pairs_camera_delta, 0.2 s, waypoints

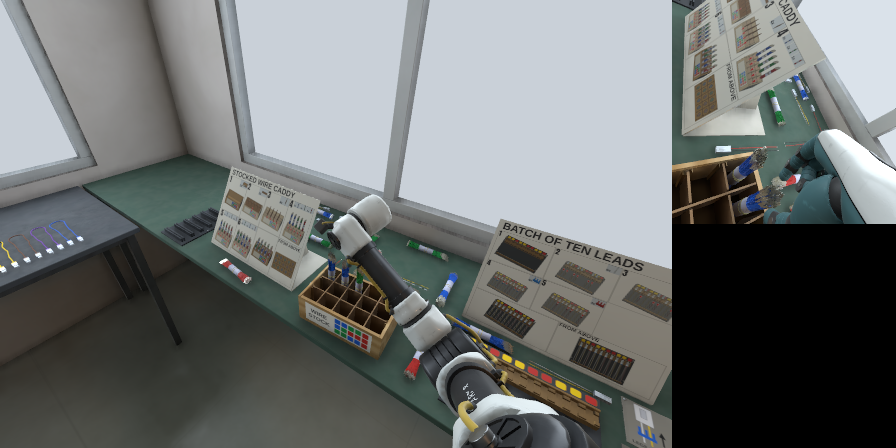R 30 90 795, -2 83 55, -23 -54 81, 19, tips 15 23 125, 15 71 126, 6 43 74, -10 40 66, -22 39 60. Base. Head -40 32. Camera 1466, 2 -83 -55

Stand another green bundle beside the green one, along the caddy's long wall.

position x=+40 y=-31 z=+15 rotation rx=+2.7 ry=+7.9 rz=+5.8 grip=-1 thumb thumb_x=+0 thumb_y=+0 thumb_z=+0 index index_x=+0 index_y=+0 index_z=+0 middle middle_x=+0 middle_y=+0 middle_z=+0 ring ring_x=+0 ring_y=+1 ring_z=-1 little little_x=+0 little_y=+0 little_z=+0 | base forward=-1 left=+1 turn_left=+0.0 | head pan=+0.1 tilt=+0.0
